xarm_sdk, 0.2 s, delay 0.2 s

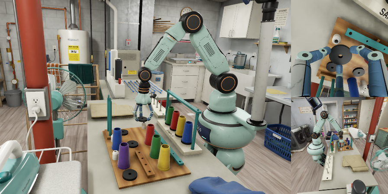R 418 -67 89, 0 0 -100, 3 100 0, 53, tips 0 -32 147, 31 18 147, -31 18 147. Base. Camera 683 919 525, -26 -92 -29, -97 25 5
arm.set_servo_cartesian([418.2, -66.8, 89.1, 179.7, 0.3, 178.5])
arm.set_gripper_position(319)
arm.move_thumb(0.0, -31.8, 146.8)
arm.move_index(31.2, 18.2, 146.6)
arm.move_middle(-31.4, 17.7, 146.7)
base.move(0.0, 0.0, 0.0)

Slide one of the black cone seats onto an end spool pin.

arm.set_servo_cartesian([376.8, -150.7, 122.0, 180.1, -0.2, 170.9])
arm.set_gripper_position(232)
arm.move_thumb(0.0, -28.4, 146.0)
arm.move_index(26.9, 15.5, 145.8)
arm.move_middle(-26.9, 15.2, 145.8)
